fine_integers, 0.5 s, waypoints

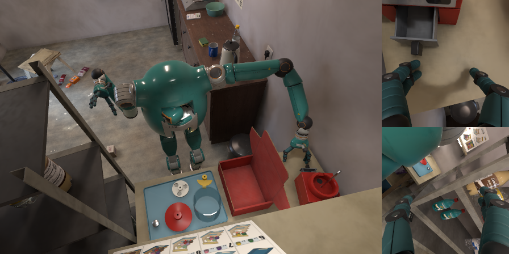R 1 -375 301, 97 5 -23, 22 -47 86, 126, tips 0 -75 146, 12 74 147, -12 74 147. L 449 572 28, 41 -13 -90, -33 -95 -1, 95, tips 0 57 145, 12 -56 147, -12 -55 147. Base. Camera 849 -73 1132, -58 11 -81, 26 97 -6
126,-37464,30106,17547,11022,14339,12610,0,-7492,14557,1151,7368,14672,-1152,7367,14672,44878,57155,2786,29626,-4997,6725,9544,0,5681,14540,1152,-5603,14675,-1151,-5542,14664,0,0,0

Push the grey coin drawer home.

127,-37451,30111,17545,11025,14340,12610,0,-7487,14559,1151,7360,14675,-1152,7360,14675,45589,56853,2732,29607,-5002,6708,9619,0,5758,14522,1151,-5639,14671,-1152,-5577,14660,-21,-12,2
